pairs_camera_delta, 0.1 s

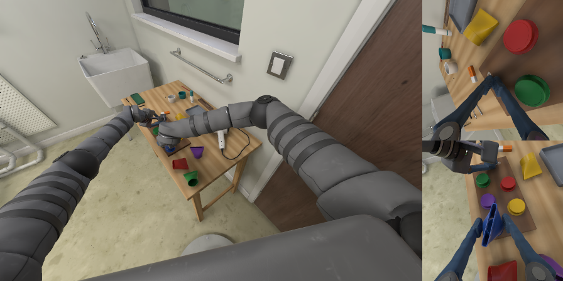R -230 10 754, -32 15 94, 84 -41 35, 47. L -332 -122 915, 16 1 99, -25 97 3, 0. Camera 643, 0 -65 -76

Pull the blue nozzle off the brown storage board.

R: position x=+0 y=-11 z=-13 rotation rx=-0.2 ry=+0.6 rz=+0.3 grip=-10 | L: position x=+0 y=+8 z=+7 rotation rx=-0.3 ry=-0.4 rz=+0.1
